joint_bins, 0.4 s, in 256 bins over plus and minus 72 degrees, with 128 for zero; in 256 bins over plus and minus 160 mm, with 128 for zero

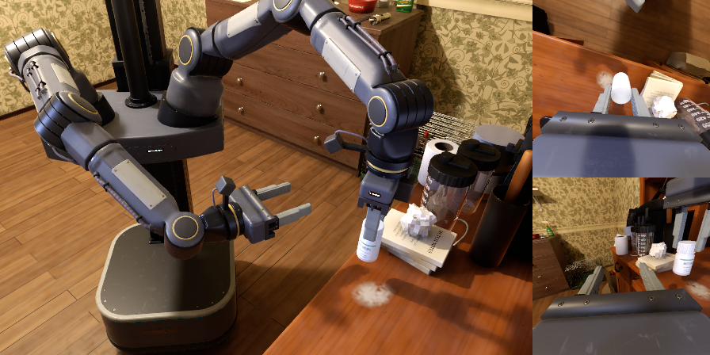R joints -24 103 25 30 53 66 62, 462 372 99, -39 92 0, 92 39 0, 66. L joints 30 50 12 48 -28 77 -142, 574 492 120, -1 -1 -100, -83 55 0, 34. Torso joints 495. Camera 1076 260 591, -81 7 -58, 9 100 0

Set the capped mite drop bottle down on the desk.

128 128 128 128 128 128 128 154 129 141 127 114 128 127 129 57 128
